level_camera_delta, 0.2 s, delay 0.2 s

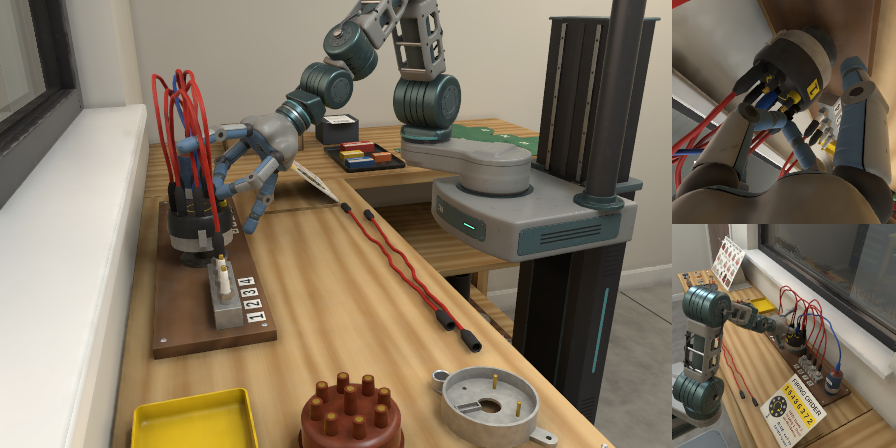R -193 278 888, -67 55 -50, 65 10 -76, 0, tips 0 -8 154, 99 0 155, 0 9 154, -99 0 155. Base. Camera 1283, -1 36 93, 100 2 0

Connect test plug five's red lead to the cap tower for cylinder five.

R497520497501500499500t500521486i501500499m500468475r500500500 B500500500
